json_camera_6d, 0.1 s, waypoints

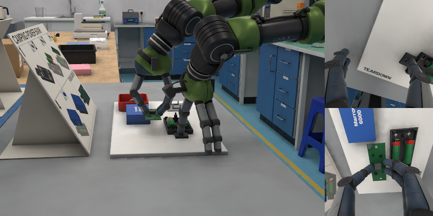R -24 0 1038, -1 97 25, 99 -2 11, 21, tips 0 -19 145, 12 18 147, -12 18 147. L 76 67 939, 0 98 22, -42 -20 88, 126, tips 0 75 146, 12 -74 147, -12 -74 147. Base. Camera 1149, 1 -97 -25
{"right": {"position": [-0.024, 0.000, 1.038], "rotation": [-0.106, -0.251, 0.962, 0.994, -0.016, 0.105], "gripper": 0.021, "thumb": [0.000, -0.019, 0.145], "index": [0.012, 0.018, 0.147], "middle": [-0.012, 0.018, 0.147]}, "left": {"position": [0.076, 0.067, 0.939], "rotation": [-0.906, 0.092, -0.413, -0.423, -0.201, 0.884], "gripper": 0.126, "thumb": [0.000, 0.075, 0.146], "index": [0.012, -0.074, 0.147], "middle": [-0.012, -0.074, 0.147]}, "base": [0.000, 0.000, 0.000]}

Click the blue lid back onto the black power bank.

{"right": {"position": [0.027, -0.010, 1.055], "rotation": [-0.107, -0.253, 0.962, 0.994, -0.020, 0.105], "gripper": 0.006, "thumb": [0.000, -0.004, 0.140], "index": [0.012, 0.004, 0.142], "middle": [-0.012, 0.004, 0.142]}, "left": {"position": [0.079, 0.076, 0.941], "rotation": [-0.904, 0.101, -0.416, -0.426, -0.140, 0.894], "gripper": 0.117, "thumb": [0.000, 0.068, 0.149], "index": [0.012, -0.074, 0.147], "middle": [-0.012, -0.074, 0.147]}, "base": [0.000, 0.000, 0.000]}
